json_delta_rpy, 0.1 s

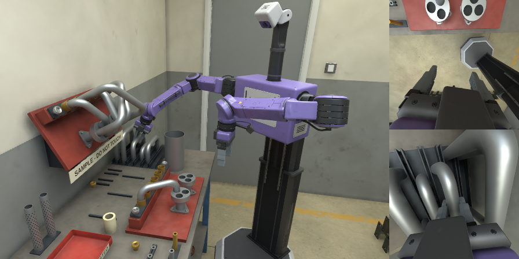R 461 -597 907, 27 -30 -91, 61 -68 41, 27. L 404 71 1051, 0 0 -100, -87 -50 0, 81. Base. Camera 1061 717 1523, -57 -74 -36, -79 61 2

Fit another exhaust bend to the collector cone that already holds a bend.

{"right": {"position": {"x": -0.1, "y": 0.5, "z": 15.0}, "grip": 0.00}}
